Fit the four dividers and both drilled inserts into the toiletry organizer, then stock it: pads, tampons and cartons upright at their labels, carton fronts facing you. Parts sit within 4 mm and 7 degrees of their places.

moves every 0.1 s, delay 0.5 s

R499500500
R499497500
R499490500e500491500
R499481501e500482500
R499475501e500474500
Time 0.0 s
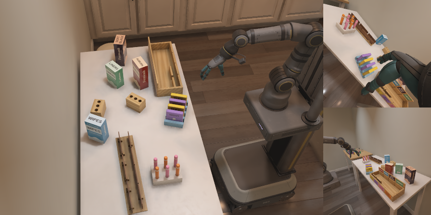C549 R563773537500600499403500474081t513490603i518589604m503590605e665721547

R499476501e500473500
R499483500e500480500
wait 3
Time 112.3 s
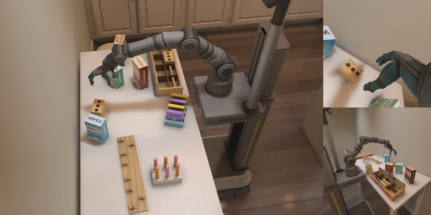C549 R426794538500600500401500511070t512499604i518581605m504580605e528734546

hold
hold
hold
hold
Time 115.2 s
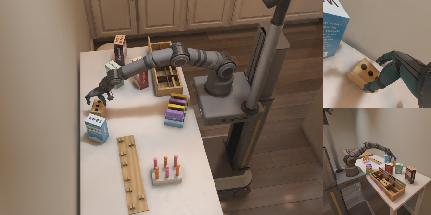C549 R422819533500600500401500513070t512499604i518581605m504580605e521745542

R500505501
R500503500
hold
hold
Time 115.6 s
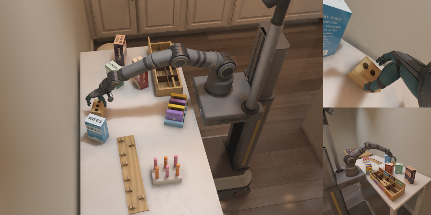C549 R421822533500600500401500513070t512499604i518581605m504580605e521747542

R500500501500499500500
hold
hold
Rt500502501
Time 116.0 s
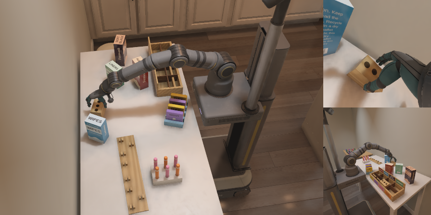C549 R421823533500600500401500513070t512499604i518581605m504580605e520748542

Rt500507501i500495500m500495500
Rt500506500
Ri500495500m500495500
Rt500503500i500495500m500495500
Rt500504500i500495500m500495500
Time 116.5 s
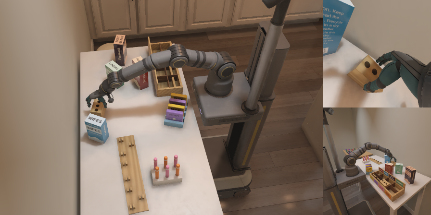C549 R421824534500600500401500512070t512499604i518581605m504580605e520748542

Rt500505500i500495500m500495500
Rt500499500i500495500m500495500
Rt501500500i500499500m499500500
Rt501515499i499491499m500496499
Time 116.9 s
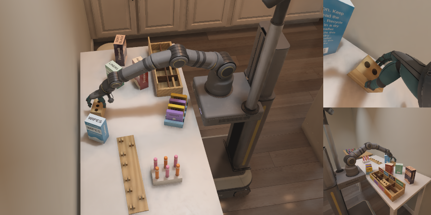C549 R421823534500600500401500512058t512505604i518576605m504575605e520747542

Rt502530495i499484498m500492498
Rt503537491i499478496m500488497
hold
Rt503536490i500476495m500486497
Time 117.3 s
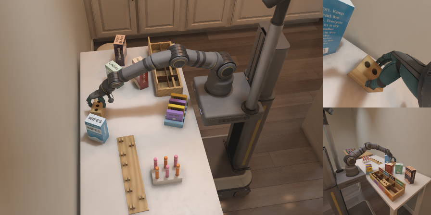C549 R421823534500600500401500512053t512505605i518571605m504571606e520747542

Rt502536490
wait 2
R501497500
R501486501
R501471501
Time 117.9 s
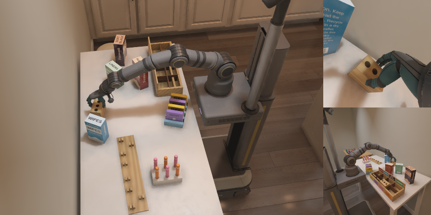C549 R421824534500600500401500512049t513509605i518570605m503570605e520748542

R501453503
R503440505
R506433508
R510431513500499500500
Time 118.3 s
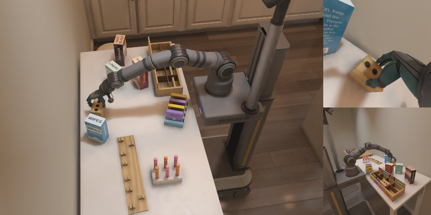C549 R422823533500600500401500512049t512509605i518570605m503570605e521747542

R515433519
R520437526501498501500
R526443534501498501500
R531450540501497501500
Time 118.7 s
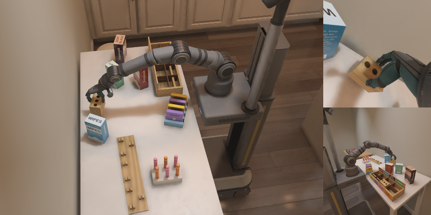C549 R422809534500600500401500512049t512509605i518570605m503570605e524740544

R536459546501497501500
R539467549501497501500
R542475552502497501500
R543481554502497501500
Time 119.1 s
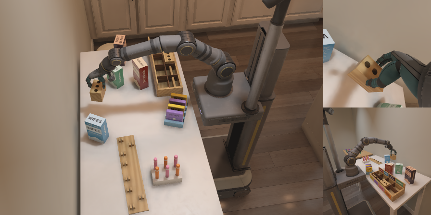C549 R427788540499600500401499510049t512509605i518570605m503570605e532728549

R543487556502496501500
R543491556501496501500
R544494556501496501500
R544496556501497501500
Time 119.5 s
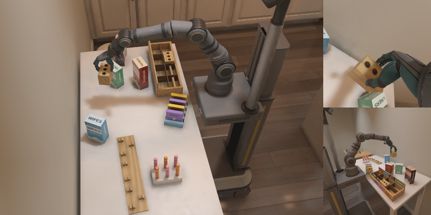C549 R438774555497600501400497507049t512509605i518570605m503570605e546718556

R544498557502497501500
R544499557502497501500
R544500557502496501500
R544500557501496502500
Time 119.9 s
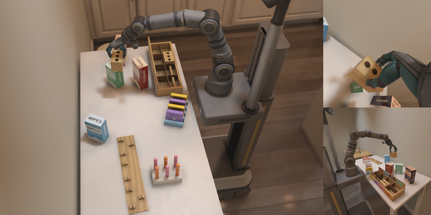C549 R452770573495600503400495503049t512509605i518570605m503570605e559712561

R544501556501496502500
R544501556501496502500
R544503556501496501500
R544504556501496501500
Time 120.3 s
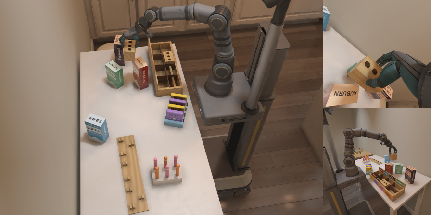C549 R467770591493600504400493499049t512509605i518570605m503570605e568710563

R544508556501496501500
R543511555502496501500
R542516554502497501500
R541522553501497501500
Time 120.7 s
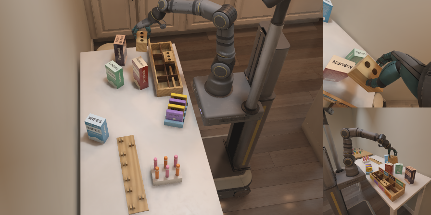C549 R481770610490599505401491494049t512509605i518570605m503570605e571710564

R538530549501497501500
R535539544501497501500
R527547535
R520552525501498501500
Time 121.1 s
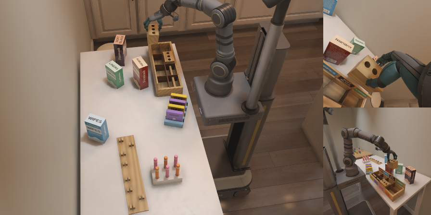C549 R494772626489599505401489490049t512509605i518570605m503570605e569711567

R512551515
R506547507
R502537503
R500527500
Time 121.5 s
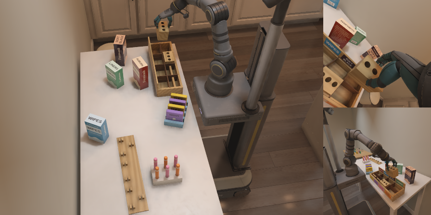C549 R508783644487599506402487486049t512509605i518570605m503570605e562715579

R500515499
hold
hold
hold
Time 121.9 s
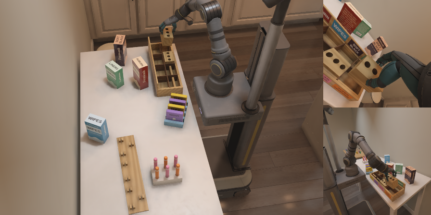C549 R512799649485599506402487485049t512509605i518570605m503570605e557720587

R499499500
hold
Rt504536490i499476495
hold
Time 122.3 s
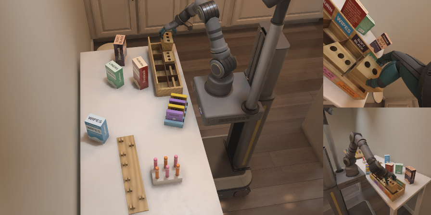C549 R512805649486599506402487485049t512509605i518570605m503570605e556721588

hold
Rt502536490
Rt501536490
hold
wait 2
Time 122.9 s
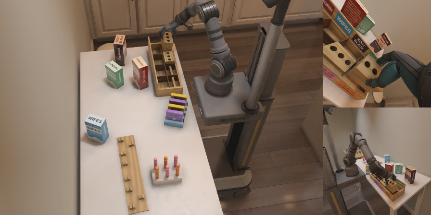C549 R512805649486599506402487485049t513509605i518570605m503570605e556721588

hold
hold
hold
hold
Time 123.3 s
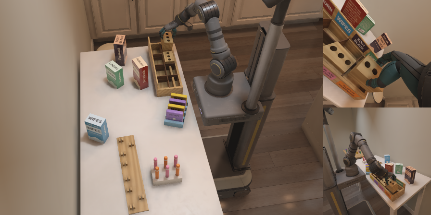C549 R512805649486599506402487485049t512509605i518570605m503570605e556721588

R499500499
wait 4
R499500499
R499502499500501499500
R499504499
R499505500
R499505500
R500505500
R500504499
R501504498
R502504498
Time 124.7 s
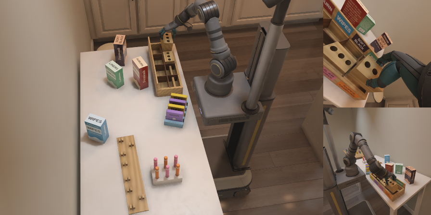C549 R512806649486599506402488486049t512509605i518570605m503570605e556721588

R502504498
R501504499
R500504499
R500504500499500499500
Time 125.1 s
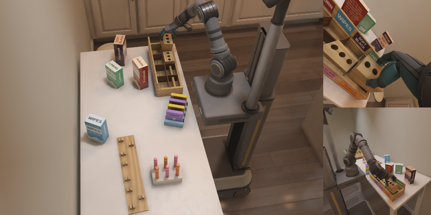C549 R512807649487599506402488486049t512509605i518570605m503570605e556721589

R499504500499500498500
R498504501498500497500
R498505501
R498505501498500496500
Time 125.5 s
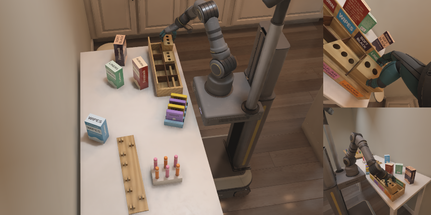C549 R512809649486599506402487486049t512509605i518570605m503570605e556721589

R497505501498500496500
R496505501498500495500
R496505502498500495500e490506502
R497506502498500495500
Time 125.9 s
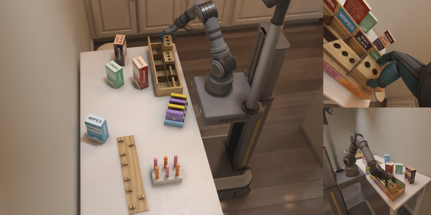C549 R512810649488599505402489486049t512509605i518570605m503570605e555722590

R497506502498500495500
R497506501498500496500
R497506501498500496500
R497506501
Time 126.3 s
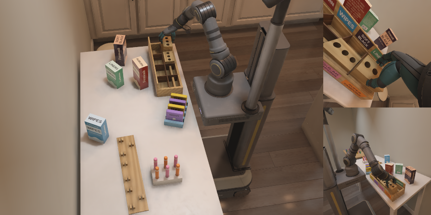C549 R511812649492600503401493486049t512509605i518570605m503570605e553724591

R498506501
R499506500
R500506500
R500507499
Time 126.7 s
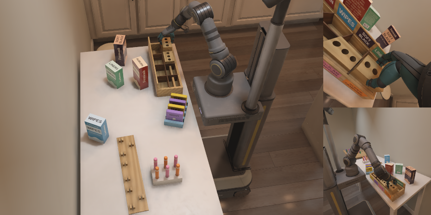C549 R510814650498600500401498486049t512509605i518570605m503570605e550726592

R499507499
R499507499
R499507500
R500507500
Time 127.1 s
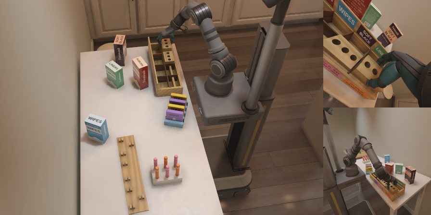C549 R510817650499600499401499486049t512509605i518570605m503570605e549727593

R500506500
R499504499
R499502499
hold
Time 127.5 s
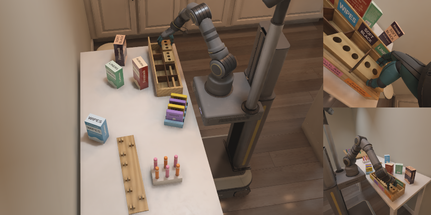C549 R510819650499600499401499486049t512509605i518570605m503570605e548728594

hold
Rt504527494i500482497m500489498
R500500500t501509500i500494500m500496500
Rt500499500i500501500m500501500
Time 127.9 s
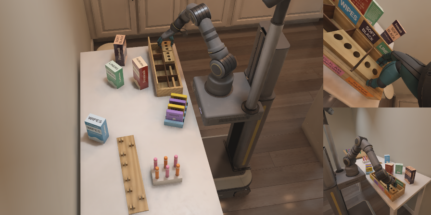C549 R510821650499600499401499486049t511509605i518570605m503570605e548729595

Rt499499500i500502500
Rt499499500i500502500m500502500
Rt500499500i500502500m500502500
Rt500495499i500505500m500506500
Rt501491499i500510500m500510500
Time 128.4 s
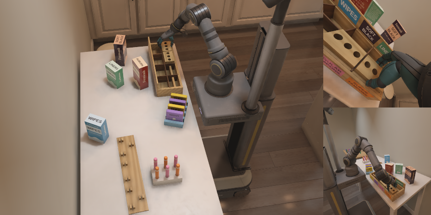C549 R510821650499600499401499486051t512507605i518570605m503571605e548729595

Rt501493500i500507500m500507500
Ri500502500m500503500
Rt500500501i500499500m500499500
R499495500t500501500
R500489499
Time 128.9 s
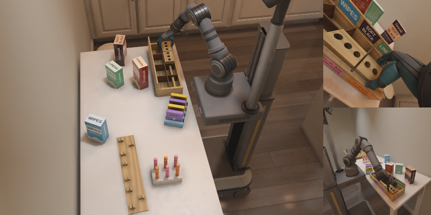C549 R510821650499600499401499486059t512503604i518575605m503576605e548729595

R500480500
R500476499
R499480500
hold
R500496500
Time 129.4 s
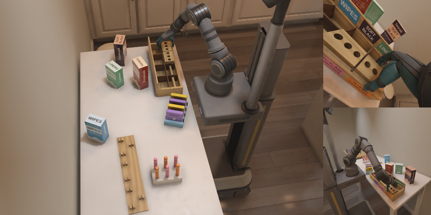C549 R510821650499600499401499486069t512498605i518580605m503580605e548729594

hold
hold
R502495492500497500500t500507500i500494500m500495500
R504491482500494500500t500512500i500489500m500489500
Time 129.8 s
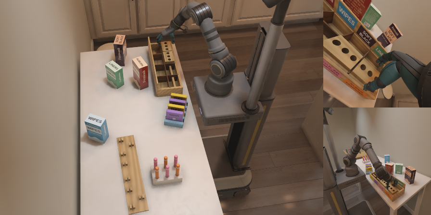C549 R510814650499600499401499486068t512499604i518580605m503580605e550726592

R509487465500488500500t500513500i500488500m500488500
R513487450500484500500t500512500i500488500m500488500
R515488439500480500500t500501500i500499500m500498500
R514490433500477499500t501509499i500494499m500497499
R511491430499476499500t501500500i500497500m500497500
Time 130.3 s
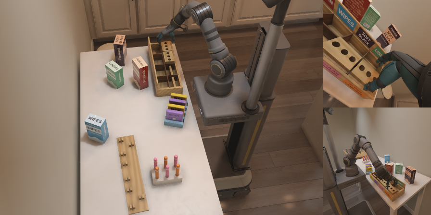C549 R510813649499600499401499485063t512502604i518577605m503577605e551725591

R508493429499475499500t500503500i500495500m500495500
R503493429499475499500t500503500i500497500m500495500
R497494430499474500500t500510499i500494499m500497499
R490493432500474500500t502523494i499486496m501494498
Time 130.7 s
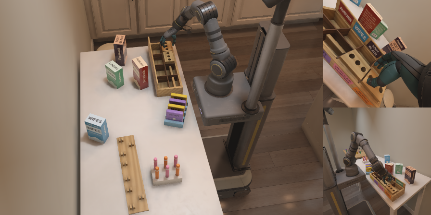C549 R514809633499600500405499468041t512512604i518566605m503566605e557717581

R484494434500475500500t500501500i500499500m500499500
R478494436500475499500t499494501i500504501
R472494438499475499500
R466495440499475500500
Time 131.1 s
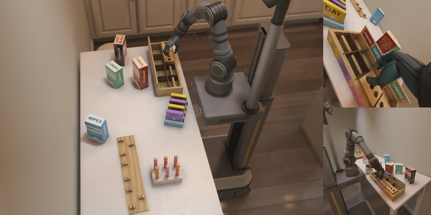C549 R517807611500600500418500443032t513517604i518561605m503561605e565712571

R461495441499476500500
R458497444499477500500
R457497448500478500500
R461500455500481500500
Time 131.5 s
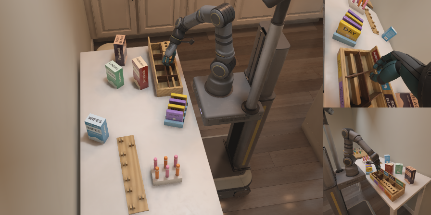C549 R512805589500600500437500422024t513522604i518558605m503559605e569711566

R466501463500484501500
R475504473499489501500
R482506482499492501500
R490506490
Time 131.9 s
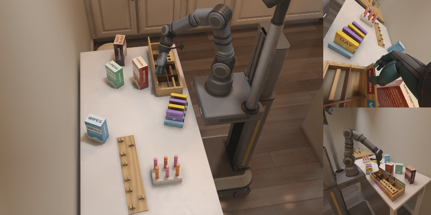C549 R500803570501600500460500408028t512519604i518560605m503560605e562712565

hold
R499501499
hold
hold
